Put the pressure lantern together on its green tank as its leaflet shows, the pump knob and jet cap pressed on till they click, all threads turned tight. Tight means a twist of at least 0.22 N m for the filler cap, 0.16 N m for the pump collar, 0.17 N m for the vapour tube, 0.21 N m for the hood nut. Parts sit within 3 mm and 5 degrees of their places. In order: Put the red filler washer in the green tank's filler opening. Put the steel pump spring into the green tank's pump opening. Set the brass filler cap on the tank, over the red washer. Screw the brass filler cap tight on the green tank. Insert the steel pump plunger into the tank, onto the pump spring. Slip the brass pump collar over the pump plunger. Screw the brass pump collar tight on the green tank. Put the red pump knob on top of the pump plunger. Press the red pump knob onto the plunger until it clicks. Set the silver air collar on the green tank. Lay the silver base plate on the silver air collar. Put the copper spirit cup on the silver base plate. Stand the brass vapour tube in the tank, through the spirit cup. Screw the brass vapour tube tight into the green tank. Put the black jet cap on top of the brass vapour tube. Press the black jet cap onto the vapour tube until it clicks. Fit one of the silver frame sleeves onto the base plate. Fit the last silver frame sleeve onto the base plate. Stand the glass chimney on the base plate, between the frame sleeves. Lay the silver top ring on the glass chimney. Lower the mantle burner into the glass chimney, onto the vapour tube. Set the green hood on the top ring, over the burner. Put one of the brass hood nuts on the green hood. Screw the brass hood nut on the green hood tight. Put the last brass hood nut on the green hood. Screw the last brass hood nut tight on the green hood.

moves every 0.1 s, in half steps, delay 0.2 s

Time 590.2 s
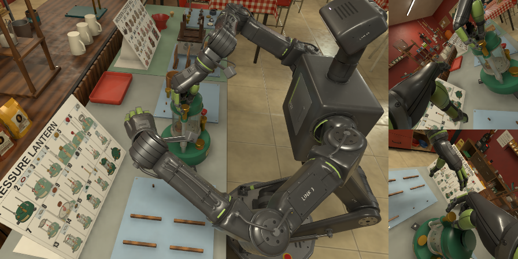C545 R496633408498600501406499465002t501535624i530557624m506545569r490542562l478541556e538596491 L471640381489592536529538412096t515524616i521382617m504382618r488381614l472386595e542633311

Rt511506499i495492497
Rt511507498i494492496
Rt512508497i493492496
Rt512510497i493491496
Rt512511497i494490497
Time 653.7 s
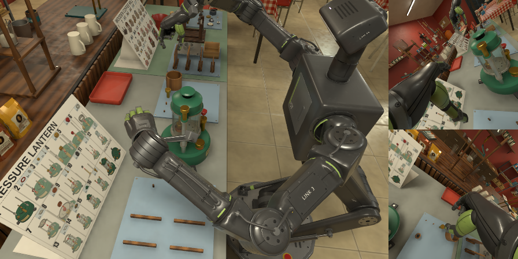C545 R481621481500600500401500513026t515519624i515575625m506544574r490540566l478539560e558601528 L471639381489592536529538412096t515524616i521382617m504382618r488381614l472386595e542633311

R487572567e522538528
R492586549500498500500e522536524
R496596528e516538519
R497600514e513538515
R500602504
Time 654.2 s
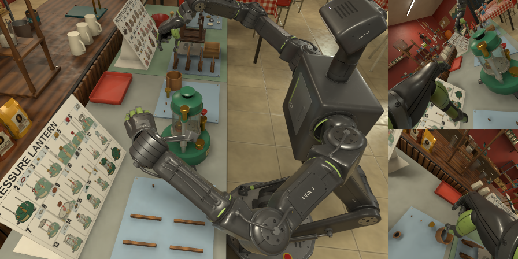C545 R476638505501600500400501509026t515518624i515575625m506544574r490540566l478539560e565611537 L471640382489593536529538412096t515524616i521382617m504382618r488381614l472386595e542633311

R502602502
R502596500
R502588500
R502572498
R502558498
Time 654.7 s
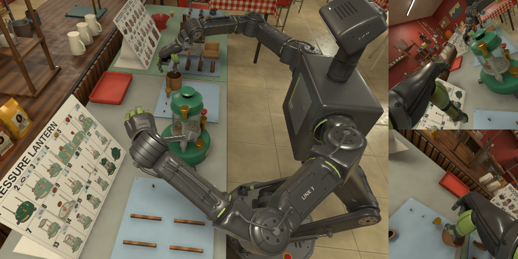C545 R475667507501600500400501509026t515518624i515575625m506544574r490540566l478539560e568622540 L471639381489593536529538412096t515524616i521382617m504382618r488381614l472386595e542633311

R502542498
R502528500
R502514500
R502506500
hold
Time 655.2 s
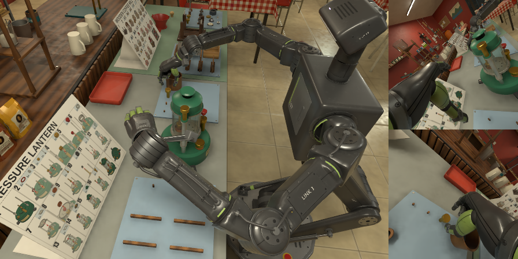C545 R476681507500600500400500509026t515518624i515575625m506544574r490540566l478539560e568628540 L471639382489593536529538412096t515524616i521382617m504382618r488381614l472386595e542633311

hold
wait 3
R502496496
hold
hold
hold
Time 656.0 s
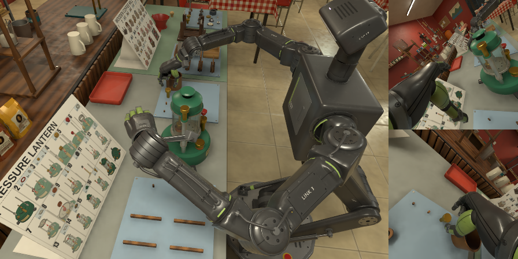C545 R475683506500600500400500509026t515518624i515575625m506544574r490540566l478539560e568628540 L471639381489593536529538412096t515524616i521382617m504382618r488381614l472386595e542633311

R500510502e498500498
R498520502498498500500e498504498
R498526502e498506498
R500526502
R502518500
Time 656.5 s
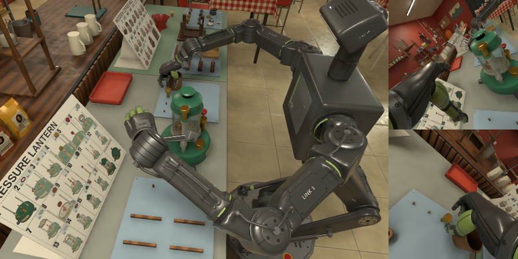C545 R475685506500600499400500508026t515518624i515575625m506544574r490540566l478539560e567628540 L471639381489593536529538412096t515524616i521382617m504382618r488381614l472386595e542633311

R502512500
hold
hold
hold
R502498498
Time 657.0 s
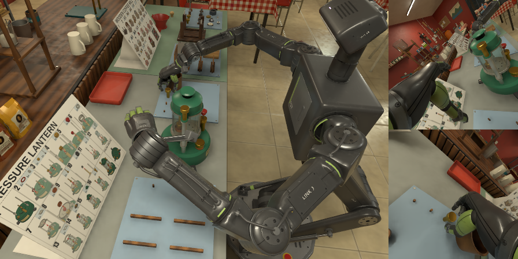C545 R475690507500600499400500508026t515518624i515575625m506544574r490540566l478539560e567630539 L471639381489593536529538412096t515524616i521382617m504382618r488381614l472386595e542633311

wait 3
R504498502502500502500t500512500i500488500
hold
Rt500512500i501488500
Rt500499500i500498499
Rt500504499i501493498m500500499r500500499l500500499
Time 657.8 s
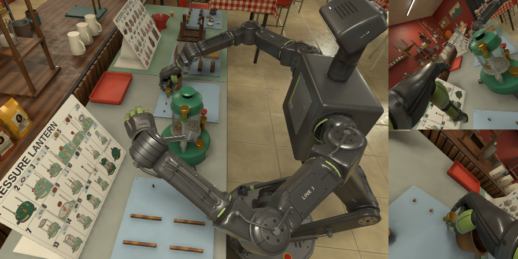C545 R475690507500600500400500508013t515527625i515567626m506544574r490540566l478539560e567630540 L471639381489593536529538412096t515524616i521382617m504382618r488381614l472386595e542633311

Rt501510497i502488496m500500497r500500497l501500497
Rt501515496i502486496
Rm500500497r500500497l501501497
Rt501515496i502486496m500500497r500500497
R502496500t501514496m500500497r500500497l500500498
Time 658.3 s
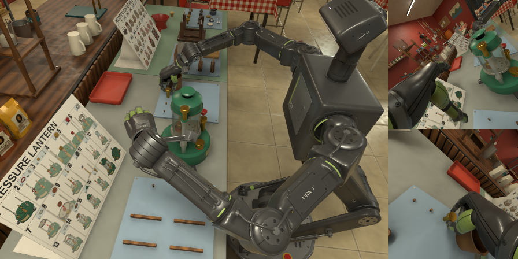C545 R475691507500600500400500508012t515527624i516564625m507544571r490540564l479539557e567630540 L471640381489593536529538412096t515524616i521382617m504382618r488381614l472386595e542633311

Rm500500497r500500497l500500498
hold
Rm500500497r500501497l500501498
hold
Rm500500497r500501498l500501498
R502490500
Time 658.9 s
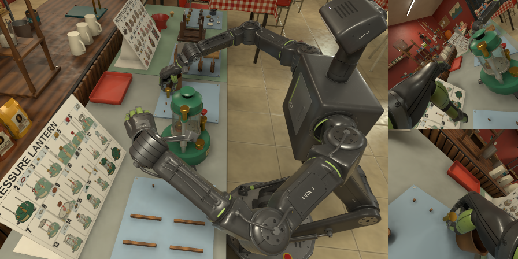C545 R475690507500600500400500508012t515528624i516565625m507544567r490541559l479540553e567630540 L471639382489593536529538412096t515524616i521382617m504382618r488381614l472386595e542633311

R502482500m500501498r499501498
R502476500
R502476498
R504474498
R504472498
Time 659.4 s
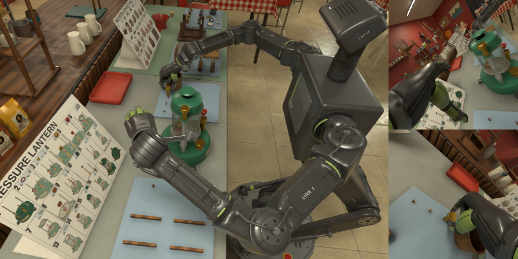C545 R475688507499600500400499508012t515528624i516565625m507545563r490542556l478541551e568629540 L471639382489593536529538412096t515524616i521382617m504382618r488381614l472386595e542633311

R504464494
R507456485
R514446471500498500500
R519438458502496500500
R522436448502496500500t502514497r500501500e489472493
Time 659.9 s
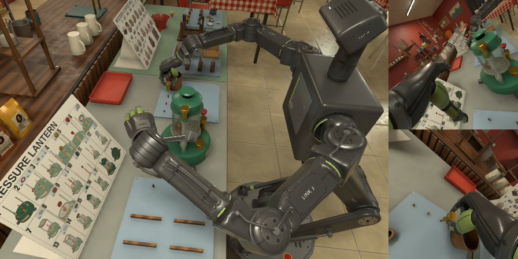C545 R476679505499600500400499508012t515528624i516565625m507545563r490542556l478541551e568626540 L471640382489593536529538412096t515524616i521382617m504382618r488381614l472386595e542633311

R525438440500496500500e487472491
R527440438500496500500e483476487
R527440438500494498500e481478485
R525438438500494500500e478470482
R525440438502494500500
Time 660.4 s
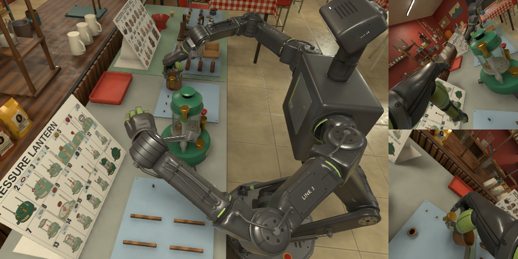C545 R481663491499600501400499505012t516527624i516565625m507545563r490543556l478541551e566620539 L471640381489593536529538412096t515524616i521382617m504382618r488381614l472386595e542633311

R527438438502494500500
R527438438500496500500
R527440438500496500500
R527440438500494500500
R527440438500494498500
